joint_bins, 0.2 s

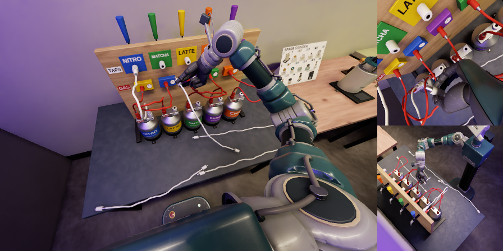R joints 56 49 -33 111 78 -91 122, 540 -109 401, 9 87 -48, 47 -46 -75, 12, tips 13 33 124, 23 59 125, 5 60 125, -10 43 56, -22 42 51. Torso joints 731. Base. Head -16 56. Camera 122 -24 720, 53 -15 -83, -28 -96 0

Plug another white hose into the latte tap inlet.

153 115 116 92 127 99 141 0 128 128 128 128 128 128 128 128 128 128 128 128 128 128 128 128 128 128 128 128 128
